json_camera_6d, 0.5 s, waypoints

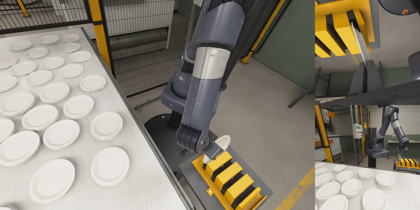R 209 159 576, 52 33 79, -57 -55 61, 4. Camera 1438, 8 -65 -75
{"arm": {"position": [0.209, 0.159, 0.576], "rotation": [-0.635, 0.767, 0.096, -0.571, -0.549, 0.610], "gripper": 0.004}}

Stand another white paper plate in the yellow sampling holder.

{"arm": {"position": [0.210, 0.163, 0.579], "rotation": [-0.635, 0.767, 0.095, -0.571, -0.548, 0.611], "gripper": 0.016}}
